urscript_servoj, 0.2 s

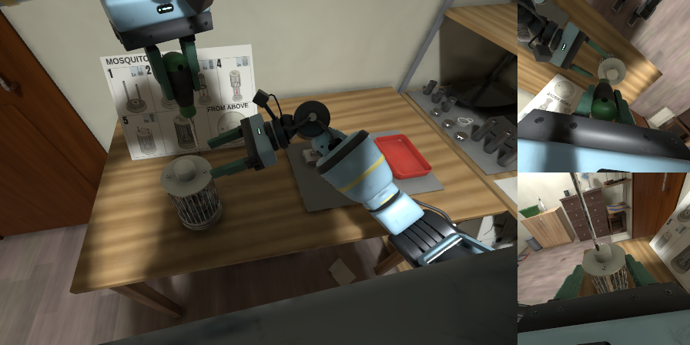R joints 59 19 -32 94 -88 67 -53, 515 5 966, 2 95 -31, 100 -2 0, 75. L joints 132 13 -86 77 -74 102 -90, 512 33 1138, 0 1 -100, -39 92 1, 33. Torso joints 435. Base. Head -12 52. Camera 172 -16 1339, 60 -13 -79, -21 -98 0
servoj([1.0384, 0.3294, -0.5592, 1.6368, -1.5279, 1.1775, -0.9249]) # right
rq_move(81) # right
servoj([2.2984, 0.2209, -1.4950, 1.3505, -1.2965, 1.7815, -1.5742]) # left
rq_move(180) # left
set_torso([0.435])
set_base([0.000, 0.000, 0.0000])
set_head([-0.2086, 0.9090])

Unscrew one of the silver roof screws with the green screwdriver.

servoj([1.0374, 0.3300, -0.5590, 1.6375, -1.5281, 1.1772, -0.9246]) # right
servoj([2.2980, 0.2215, -1.4932, 1.3508, -1.2961, 1.7814, -1.5716]) # left
rq_move(255) # left
set_base([0.000, 0.000, 0.0001])
